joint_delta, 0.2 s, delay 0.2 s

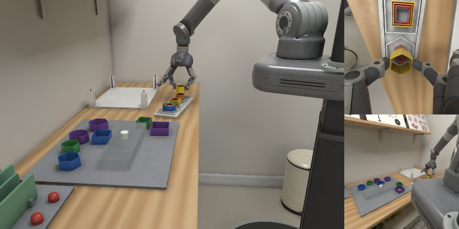R joints 46 55 23 85 -38 50 -35, 618 -313 95, 5 1 -100, 99 14 5, 42, tips 0 -35 176, 30 109 169, 0 30 178, -30 109 169. Torso joints 842. Camera -11 1010 472, 43 -83 -35, -89 -46 -1

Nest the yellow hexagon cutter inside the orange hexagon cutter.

R498502498499499496502485t500504499i500506495m500494499r500506495
